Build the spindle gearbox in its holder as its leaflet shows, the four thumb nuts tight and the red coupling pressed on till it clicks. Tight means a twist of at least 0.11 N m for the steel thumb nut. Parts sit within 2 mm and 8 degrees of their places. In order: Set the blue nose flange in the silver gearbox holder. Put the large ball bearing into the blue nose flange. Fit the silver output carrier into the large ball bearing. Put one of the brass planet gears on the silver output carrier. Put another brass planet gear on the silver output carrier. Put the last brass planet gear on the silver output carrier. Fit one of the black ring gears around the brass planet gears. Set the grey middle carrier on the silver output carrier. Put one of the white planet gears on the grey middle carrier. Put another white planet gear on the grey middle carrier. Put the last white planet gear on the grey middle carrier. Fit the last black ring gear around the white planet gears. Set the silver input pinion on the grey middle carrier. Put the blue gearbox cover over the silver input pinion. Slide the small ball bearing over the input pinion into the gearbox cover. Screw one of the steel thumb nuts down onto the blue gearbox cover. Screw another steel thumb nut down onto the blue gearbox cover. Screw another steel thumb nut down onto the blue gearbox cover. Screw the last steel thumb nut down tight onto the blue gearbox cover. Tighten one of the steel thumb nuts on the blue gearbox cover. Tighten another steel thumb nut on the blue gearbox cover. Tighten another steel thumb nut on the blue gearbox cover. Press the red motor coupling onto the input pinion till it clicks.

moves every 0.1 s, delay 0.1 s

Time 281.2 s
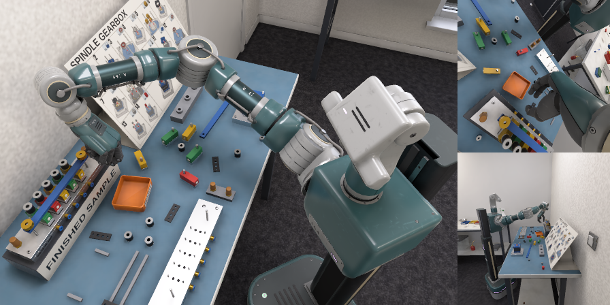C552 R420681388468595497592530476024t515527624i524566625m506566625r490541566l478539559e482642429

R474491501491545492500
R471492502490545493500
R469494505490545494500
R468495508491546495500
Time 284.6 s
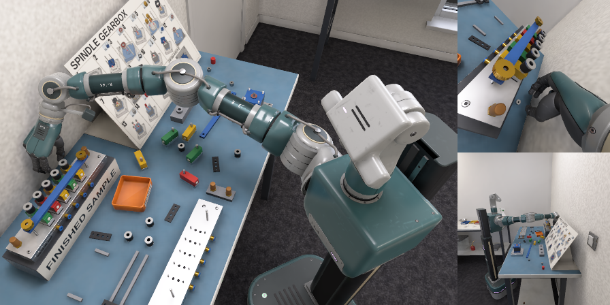C552 R380706400487599505460500408025t515527624i524567625m506566625r490541566l478539559e475655425

R501506498
R500514497
R499521497
R500524498
R501525498
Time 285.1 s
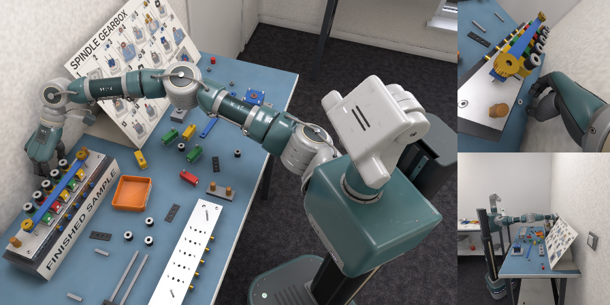C552 R379711399488599505460500408025t515527624i524567625m506566625r490541566l478539559e474658424

R502524499
R503520499
R503516499
R502512499
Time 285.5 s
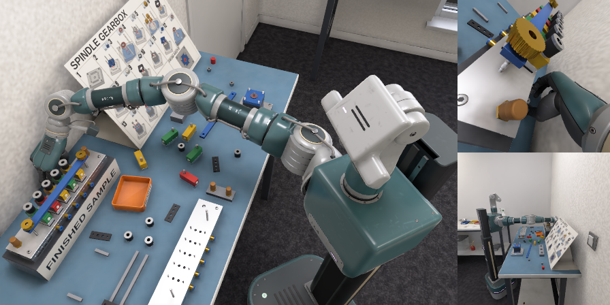C552 R379721399488599505460500408025t515527624i524567625m506566625r490541566l478539559e473662423

R502508500
R502504499
hold
hold
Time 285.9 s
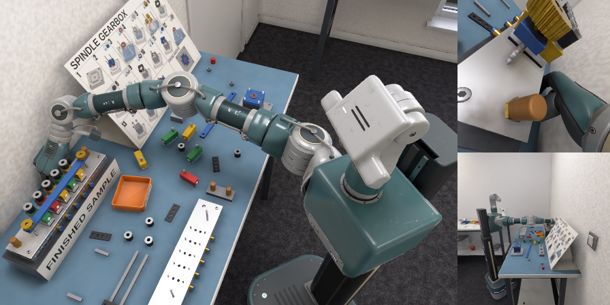C552 R379725399488599505460500408025t515527624i524567625m506566625r490541566l478539559e473664423

Rt500502500i500498500m500497500
Rt500507500i500492500m500495500
Rt500510500i500490500m500495500
Rt500504500i500495500m500495500
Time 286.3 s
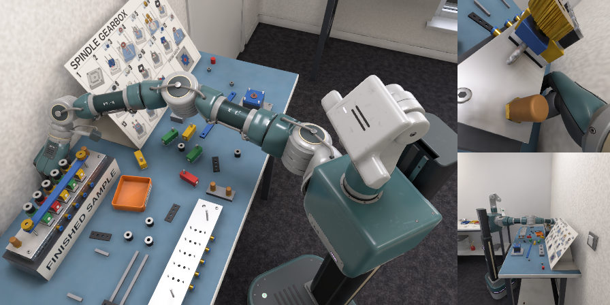C552 R379725399487599505460500408016t515531624i524562626m506563625r490541566l478539559e473664423

Rt500503500i500496500m500495500
Rt500501499i500498499m500499499
Rt500506498i499497498m500499498r500500498l500500498
Ri499498499r500500497l501500497
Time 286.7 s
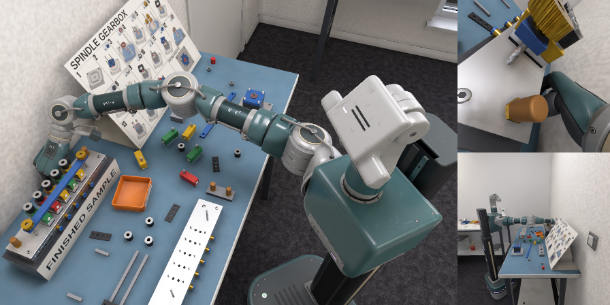C552 R379725399487599505460500408010t515534624i524557625m506560625r490541566l478539559e473664423

Rt501505499m500498500r500500497
Rt501504499m500498500r500500497l501501498
Rr500500497l500501498
hold
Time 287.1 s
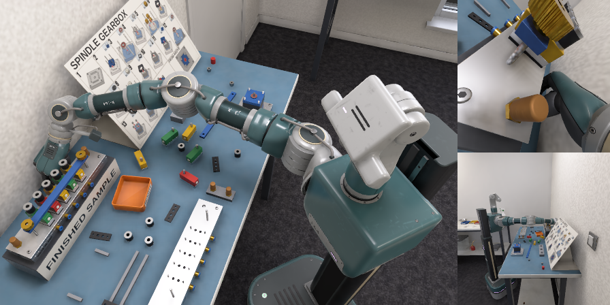C552 R379725399487599505460500408009t515535624i523558625m506561625r490541562l479540556e473664423

hold
R502490500
R502482500t500503499r500501499l500500499
R502474499
R503473499
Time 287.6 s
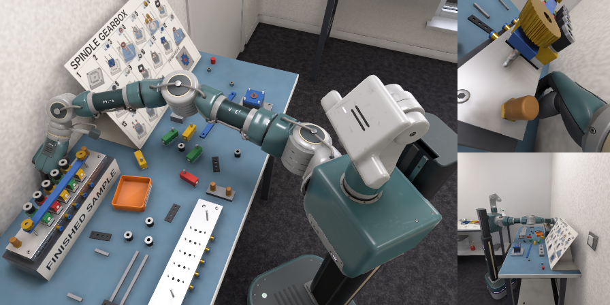C552 R379722399487599505460500408009t515535624i523558625m506561625r490541560l479540554e473663423

R503471499
R503469499
R504462498
R505455498
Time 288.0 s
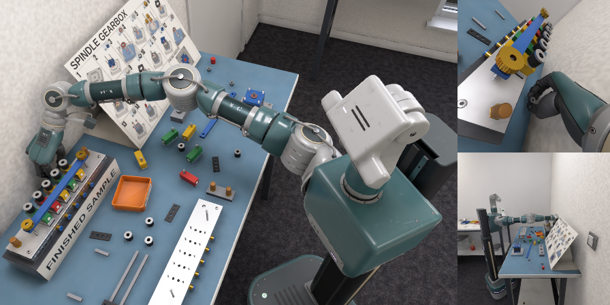C552 R379711399487599505460500408009t515535624i523558625m506560625r490541560l478540554e474658424

R508449496500499501500
R512448493501497500500
R519451488500493500500e505477498
R525457483500488500500e507480501
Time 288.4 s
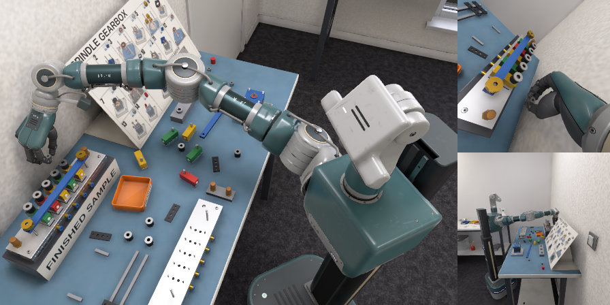C552 R381692398487599505461500408009t515535624i523558625m506560625r490541560l478540554e476650424

R532468478500481500500
R537479474500474500500t501504499m500497498
R539490470500469500500t501505499i500497499r500500499
R540495469500468500500t501506499m500497499r500501498l500501499
